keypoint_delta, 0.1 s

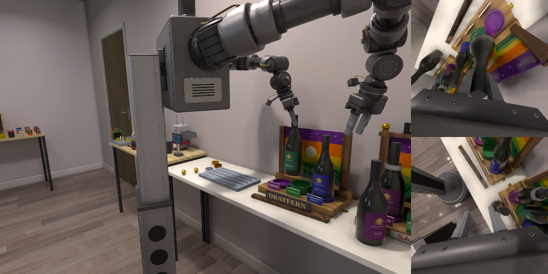R 468 152 785, -13 94 31, 92 0 39, 40. L 417 177 1169, 32 94 -12, 32 1 95, 29. Base. Camera 542, -1 19 98, 100 4 0

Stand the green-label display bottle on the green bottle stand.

R500500500 L525502473500500494502501506 B500500500
